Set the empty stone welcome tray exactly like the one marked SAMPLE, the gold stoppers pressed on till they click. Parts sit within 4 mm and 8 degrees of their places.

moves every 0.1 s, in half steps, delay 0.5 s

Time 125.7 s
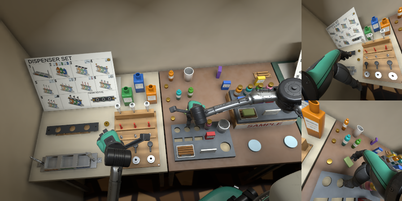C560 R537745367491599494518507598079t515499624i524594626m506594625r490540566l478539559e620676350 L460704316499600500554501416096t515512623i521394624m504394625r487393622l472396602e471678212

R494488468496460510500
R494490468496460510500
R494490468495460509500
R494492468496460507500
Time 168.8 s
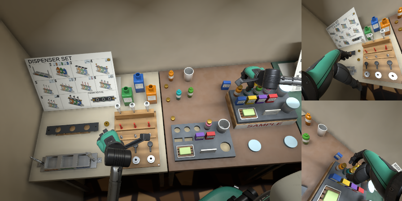C560 R603715392507600503495498600033t515523624i523571625m507571625r490540566l479539560e682666337 L461704316499600500554501416096t515512623i521394624m504394625r487393622l472396602e471678212

R571562561500500506500
R555572549
R537574533
R518566516501500501500
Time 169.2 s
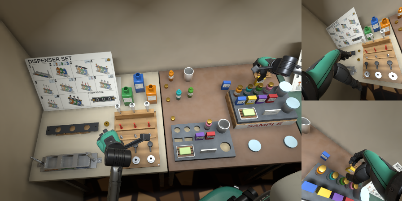C560 R620719407504600501496499600033t515523624i523571625m507571625r490540566l479539560e689670331 L461704316499600500554501416096t515512623i521394624m504394625r487393622l472396602e471678212

R506548505
R499528501
R499516499
R500510500
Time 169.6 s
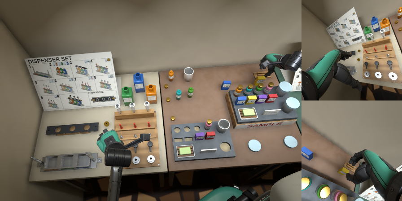C560 R635730419500600500496500600033t515523624i523571625m507571625r490540566l479539560e690672329 L461704316499600500554501416096t515512623i521394624m504394625r487393622l472396602e471678212

hold
R500504500
hold
hold
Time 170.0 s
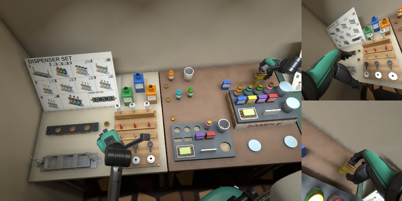C560 R637740421500600501495499600033t515523624i523571625m507571625r490540566l479539560e689673330 L461704316499600500554501416096t515512623i521394624m504394625r487393622l472396602e471678212

hold
R499522499i500499500
R499540499t501504500i500498500m500498500r500500499l500500499
R499546499497500500500t500501500r500500499l500501500
R499538499t500501500i500499500m500499500
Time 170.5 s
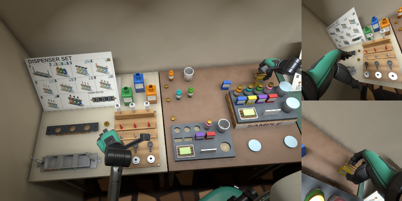C560 R637741421500600501496499600033t515523624i523571625m507571625r490540566l479539560e689673330 L461704316499600500554501416096t515512623i521394624m504394625r487393622l472396602e471678212

R500528500t500506499i500497499m500497499r500500499l500500499
R500518500t500501500i500499500m499500500r500500501l500499500
R500510500t500504500i500498500m500498500r500500499l500500499
Rt500498501i500500501m500500501r500500501l500500501
Rt500502500i500499500m500499500
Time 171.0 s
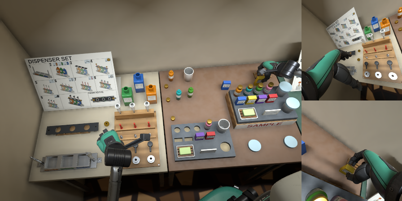C560 R637746421500600500496500600029t515525624i523569625m507569625r490540566l479539559e688674332 L461704316499600500554501416096t515512623i521394624m504394625r487393622l472396602e471678212

Rt500498500i501500500
Rt500499500
Rt500504500i500495500m500496500
Rt500504500
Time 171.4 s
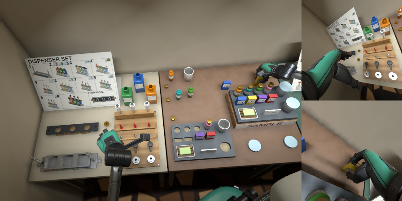C560 R637750421500600500496500600025t515527624i523567625m506568625r490540566l479539559e687674332 L461704316499600500554501416096t515512623i521394624m504394625r487393622l472396602e471678212

Rt500504500i500495500m500496500
Rt500504500i500497500m500496500
Rt500502500m500499500
Rt501507498i499496499m500498499r500501498l501500498
Rt501512496i499494498m500496498r500500497
Rl501500497
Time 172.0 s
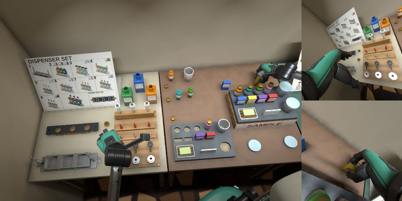C560 R637750421500600500496500600019t515530624i524563625m506564625r490540566l478539560e687675332 L461704316499600500554501416096t515512623i521394624m504394625r487393622l472396602e471678212

Rt501511497i499493498m500494498r500500497l501500497
Rr500500497
Rr500500497l500500498
Rr500500497l500500498
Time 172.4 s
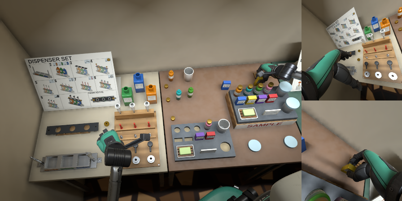C560 R637750421500600500496500600015t515532624i524561626m506562625r490540566l479539560e687675332 L461704316499600500554501416096t515512623i521394624m504394625r487393622l472396602e471678212

R499496499
R499486499r500501497l500501498
R499466499
R499444499
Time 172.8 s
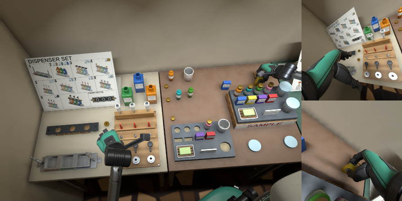C560 R637750421500600500496500600013t515533624i524561625m507562625r490540562l479539556e687675332 L461704316499600500554501416096t515512623i521394624m504394625r487393622l472396602e471678212

R490422493r499501498l500501498
R476406484
R462402471499500499500
R451406462497500497500r500502499l500501499
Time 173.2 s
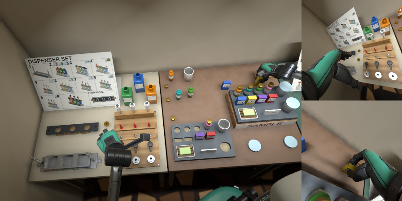C560 R637749421500600500496500600013t515533624i524561625m507562625r490540559l479539554e687674332 L461704316499600500554501416096t515512623i521394624m504394625r487393622l472396602e471678212

R439416454
R431424449497500497500
R423432445496500496500
R419438441e470474527 Le500498500
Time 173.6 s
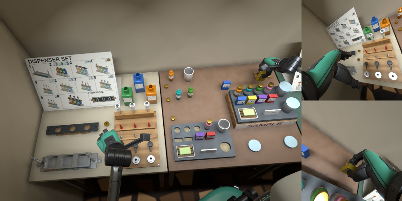C560 R635735420500600500496500600013t515533624i524561625m507562625r490541557l478541551e690673330 L461704316499600500554501416096t515512623i521394624m504394625r487393622l472396602e471678212

R416446438494498497500
R414450437
R411458434494500497500
R411462434494500497500
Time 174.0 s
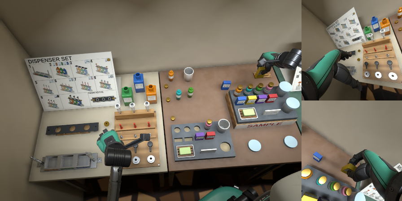C560 R624717411501600499496501600013t515533624i524561625m507562625r490543556l478542551e689670330 L461704316499600500554501416096t515512623i521394624m504394625r487393622l472396602e471678212

R410470433e438468533
R410476433496498496500e430464534
R408480431496498496500e422466533
R407484430494500497500e419472530
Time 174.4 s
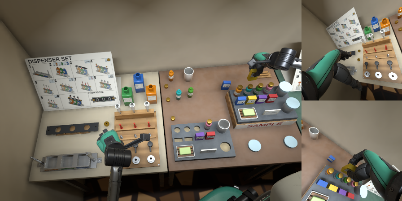C560 R607705399502600497495504600013t515533624i524561625m507562625r490543556l478542550e683666336 L461704316499600500554501416096t515512623i521394624m504394625r487393622l472396602e471678212

R408492428496500499500e414472525
R408498428496500499500e409476520
R407506430494500497500e406476515
R407514430
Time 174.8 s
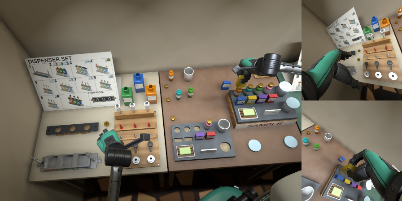C560 R589698385504600494495506600013t515533624i524561625m507562625r490543556l478542550e671660343 L461704316499600500554501416096t515512623i521394624m504394625r487393622l472396602e471678212

R408524431497498497500
R413534432496498499500
R417548436496500499500
R423562442496500499500e413510492
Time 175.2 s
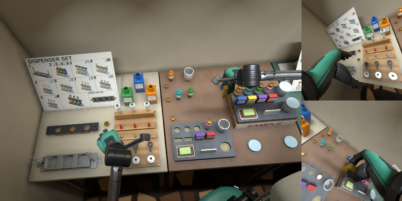C560 R570695371506599491495509599013t515533624i524561625m507562625r490543556l478542550e654655348 L461704316499600500554501416096t515512623i521394624m504394625r487393622l472396602e471678212

R432578447
R445592456497500500500
R459604468497500500500
R475610480
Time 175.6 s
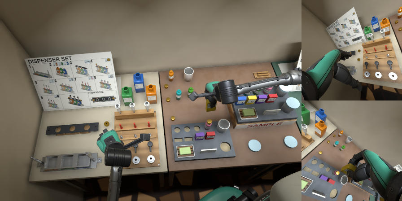C560 R552699357508599488495512599013t515533624i524561625m507562625r490543556l478542550e634654350 L460704316499600500554501416096t515512623i521394624m504394625r487393622l472396602e471678212

R488606489e479540497
R497594495e489532498
R500572500
R501552499
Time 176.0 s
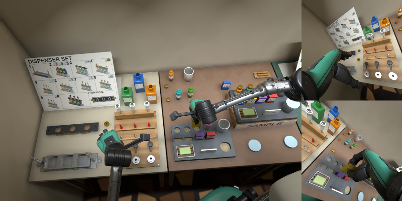C560 R537714346509599486495514599013t515533624i524561625m507562625r490543556l478542550e617658348 L460704316499600500554501416096t515512623i521394624m504394625r487393622l472396602e471678212

R500530500
R500516500
hold
hold
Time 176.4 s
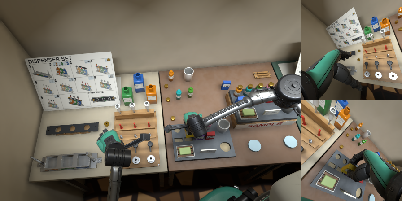C560 R534734344510598485495515599013t515533624i524561625m507562625r490543556l478542550e612667347 L460704316499600500554501416096t515512623i521394624m504394625r487393622l472396602e471678212

R500502500t502511497
R500504500
hold
hold
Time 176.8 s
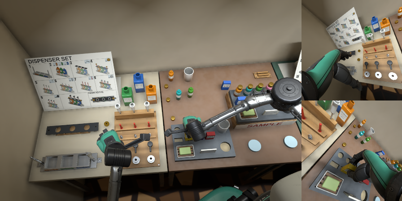C560 R534742344509598486495515599013t515533624i524561625m507562625r490543556l478542550e611671347 L460704316499600500554501416096t515512623i521394624m504394625r487393622l472396602e471678212

hold
R500504500500502500500
R501508501500506500500
R501512501500508500500
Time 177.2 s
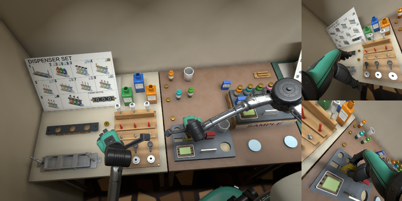C560 R534742344509599486495515599013t515533624i524561625m507561625r490543556l478542550e611671347 L461704316499600500554501416096t515512623i521394624m504394625r487393622l472396602e471678212

R501512501
R500510500
R496506502
R495504503
R495502503
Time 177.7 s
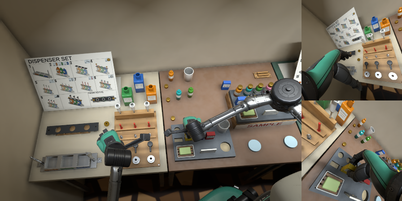C560 R534743344509599485497515599013t515532624i524561625m507561625r490543556l478542550e611672347 L461704316499600500554501416096t515512623i521394624m504394625r487393622l472396602e471678212

R497504503
R500506500504500504500
R503508497507500507500
R505508491510500507500
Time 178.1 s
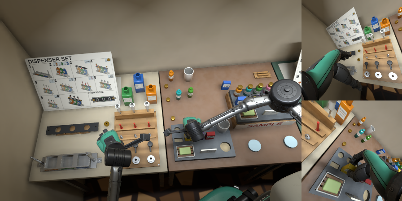C560 R533744345509599485499515599013t515532624i524561625m507561625r490543556l478542550e610673347 L461704316499600500554501416096t515512623i521394624m504394625r487393622l472396602e471678212

R507510490512500508500
R505512491512500508500
R507512493512500508500
R507512493512500508500e500492500
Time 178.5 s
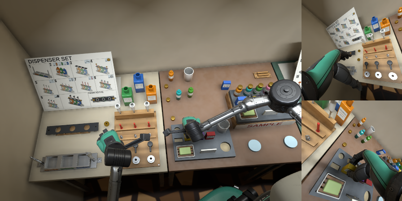C560 R533745345507599487498513599013t515532624i524561625m507561625r490543556l478542550e610673347 L461704316499600500554501416096t515512623i521394624m504394625r487393622l472396602e471678212

R505510494510500507500e500492500
hold
R501504499
hold
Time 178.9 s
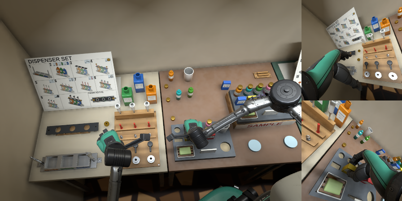C560 R534747343502600495498505600013t515532624i524561625m507561625r490543556l478542550e611674347 L461704316499600500554501416096t515512623i521394624m504394625r487393622l472396602e471678212

hold
hold
Rt501506498i499496499m499497499
Rt500501500i500499500m500499500
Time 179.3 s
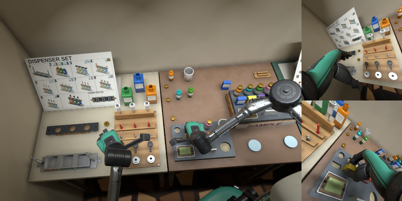C560 R535748343499600500498500600013t515532624i524561625m507561625r490543556l478542550e611673347 L460704316499600500554501416096t515512623i521394624m504394625r487393622l472396602e471678212

Rt500499500i500501500m500501500
Rt500499500i500502500m500502500
Rt500498500i500502500m500503500
Rt500498500i500503500m500503500
Rt500492500i500509500m500508500r500499502l500499501
Rt500489500i500512500m500511500r500498506l501498505
Rr500499504l500498504
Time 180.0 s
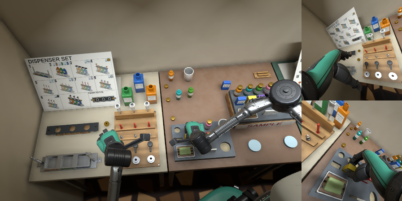C560 R535748343499600500498500600016t515531624i524561626m506562625r490543556l478542550e611673347 L461704316499600500554501416096t515512623i521394624m504394625r487393622l472396602e471678212

Rt500494500r500497504l501499506
Rr500498504
Rl501499504
Rl500500502
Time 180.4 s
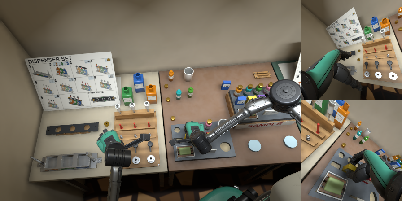C560 R535748343499600500498500600023t515528624i524566626m506566625r490543556l478542551e611673347 L461704316499600500554501416096t515512623i521394624m504394625r487393622l472396602e471678212

Rr500500502
R500498500l500500501
R500488500r500501501
R500470506r500501501
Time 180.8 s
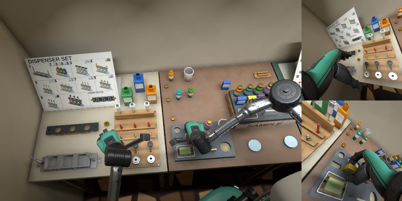C560 R535748343499600500498500600042t515518624i524575626m506575625r490539562l479540557e611673347 L461704316499600500554501416096t515512623i521394624m504394625r487393622l472396602e471678212

R502450515500498500500
R503438535500494500500
R506434562500492500500
R510440587500490500500e549460512
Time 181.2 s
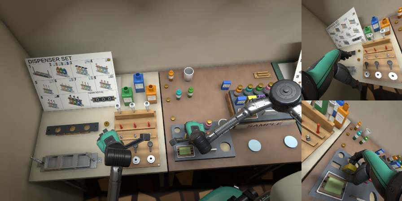C560 R535748343499600500498500600042t515518624i524575626m506576625r490539565l478539559e611673347 L461704316499600500554501416096t515512623i521394624m504394625r487393622l472396602e471678212

R513452603500486500500e550466510
R513468608500484500500
R512478613500484500500
R513488614501484499500
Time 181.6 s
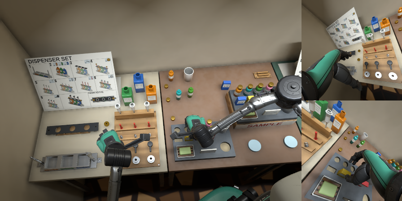C560 R535737347499600500495500600042t515518624i524575626m506576625r490540566l478539560e614669348 L460704316499600500554501416096t515512623i521394624m504394625r487393622l472396602e471678212

R513498614503484500500
R513508614501486501500e519508503
R512518613501486501500e510506501
R511530601501486501500
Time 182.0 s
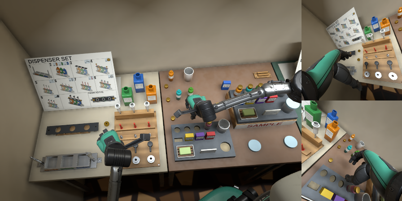C560 R538728368499600500486500599042t515518624i524575626m506576625r490540566l478539560e624664351 L461704316499600500554501416096t515512623i521394624m504394625r487393622l472396602e471678212

R509540580501488501500
R506544554
R501538525
R499528507501498501500
